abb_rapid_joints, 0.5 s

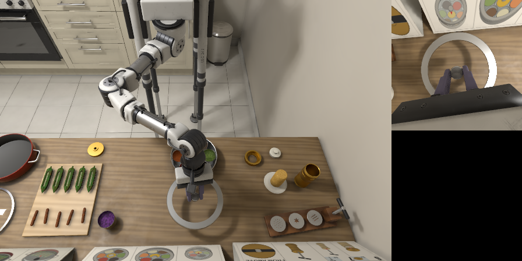R joints 38 93 -83 88 78 -83 -135, 879 70 108, 36 3 -93, 11 -99 1, 29. Torso joints 624. Base. Camera 1132 40 883, -55 5 -83, 6 100 2
MoveAbsJ [37.7,93.1,-82.7,88.3,77.6,-82.5,-135.3], vmax, fine, tool0;
g_MoveTo 28.8;
Set_torso [624.3];
Set_base [0.0,0.0,0.0];

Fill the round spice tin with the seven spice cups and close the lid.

MoveAbsJ [49.2,92.9,-79.8,115.0,79.0,-86.5,-122.7], vmax, fine, tool0;
g_MoveTo 0.0;
Set_torso [630.0];
